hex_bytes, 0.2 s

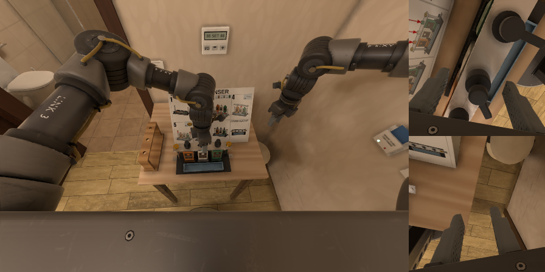R 313 486 403, 0 100 0, 88 0 48, 34. L -9 548 327, 0 100 0, 24 0 -97, 69. Base. Head 0 56. Camera 1497, 0 83 56, 100 0 0

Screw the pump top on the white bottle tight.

800800800800800800B188057FC8017F37F72B9A2F800800800800800
